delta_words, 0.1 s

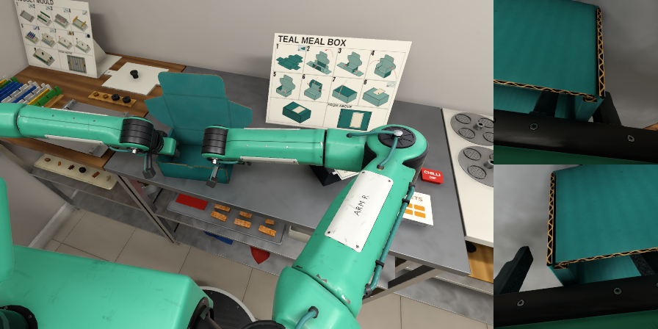R -72 634 488, 7 89 44, -99 0 16, 108. L -279 635 522, 7 90 43, -99 0 16, 34. Base. Camera 1521, -3 80 59, 100 3 0

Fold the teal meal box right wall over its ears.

R left 3 up 9 near 6 tipaway 1 cw 1 L left 1 up 10 near 8 tipaway 1 B500500500
